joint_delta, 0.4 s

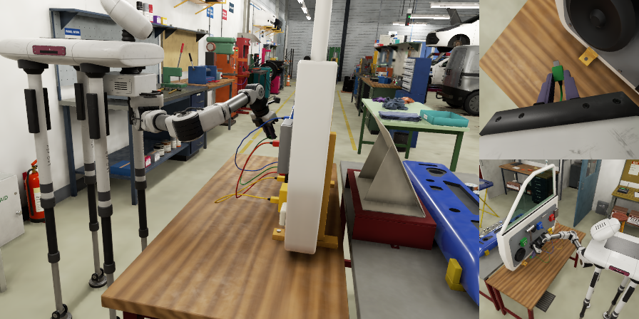R joints 48 93 -73 113 -87 74 13, 742 154 200, 31 42 -85, 81 -59 0, 19. Torso joints 501. Base. Camera 911 -1401 546, -18 94 -28, 98 20 4

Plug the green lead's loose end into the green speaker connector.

R495564519496465532695481 B500500500
